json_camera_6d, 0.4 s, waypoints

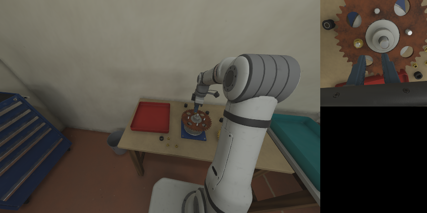R 244 17 732, -1 74 67, -29 64 -71, 26. Base. Head 10 42. Camera 703, 0 -74 -67
{"arm": {"position": [0.244, 0.017, 0.732], "rotation": [0.957, 0.198, -0.212, -0.290, 0.639, -0.712], "gripper": 0.026}, "base": [0.000, 0.000, 0.000], "head": [0.176, 0.734]}

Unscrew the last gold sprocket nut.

{"arm": {"position": [0.265, 0.035, 0.784], "rotation": [0.791, 0.412, -0.452, -0.612, 0.532, -0.586], "gripper": 0.026}, "base": [0.000, 0.000, 0.000], "head": [0.174, 0.732]}
